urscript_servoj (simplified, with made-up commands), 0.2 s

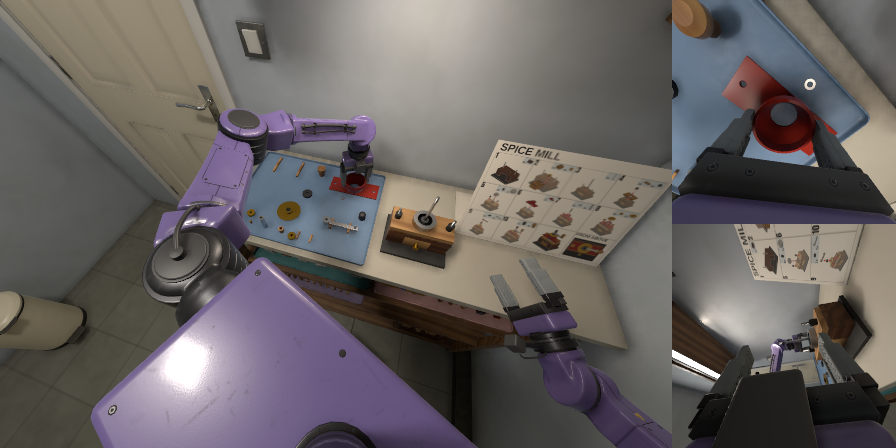R joints 102 71 39 124 96 -41 -93, 490 -147 179, 67 74 0, 0 0 -100, 94. L joints 90 48 70 70 -59 -84 -81, 590 360 48, 0 1 -100, 80 -60 0, 79. Torso joints 810. Base. Head 40 58. Camera 103 44 662, 41 34 -85, 64 -77 0
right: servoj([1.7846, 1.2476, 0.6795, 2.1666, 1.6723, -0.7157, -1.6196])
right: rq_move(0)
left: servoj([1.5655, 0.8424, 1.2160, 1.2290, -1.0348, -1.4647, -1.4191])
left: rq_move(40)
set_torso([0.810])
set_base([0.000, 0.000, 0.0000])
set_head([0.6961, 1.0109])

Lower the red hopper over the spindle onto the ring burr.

right: servoj([1.7854, 1.2497, 0.6786, 2.1679, 1.6703, -0.7155, -1.6191])
left: servoj([1.5897, 0.8519, 1.2144, 1.2456, -1.0211, -1.4892, -1.4061])
left: rq_move(68)
set_base([0.000, 0.000, 0.0006])
